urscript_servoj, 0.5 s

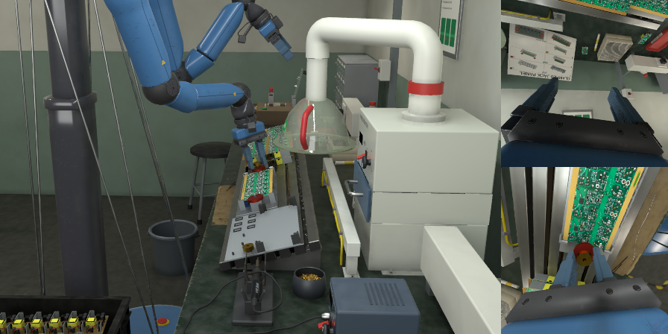R joints -53 15 71 -12 -77 -60, 408 138 100, 26 0 -97, -88 -41 -23, 33. L joints 14 6 139 0 -103 -14, 502 323 428, 64 16 -75, -6 98 16, 94. Torso joints 803. Base. Camera 452 -1659 608, -3 96 -28, 100 4 0
servoj([-0.9169, 0.2652, 1.2314, -0.2105, -1.3405, -1.0484]) # right
rq_move(166) # right
servoj([0.2503, 0.0998, 2.4208, 0.0015, -1.7994, -0.2495]) # left
rq_move(0) # left
set_torso([0.803])
set_base([0.000, 0.000, 0.0000])

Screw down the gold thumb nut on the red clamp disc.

servoj([-0.9204, 0.2641, 1.2324, -0.2161, -1.3387, -2.1005]) # right
set_base([0.000, 0.000, 0.0001])
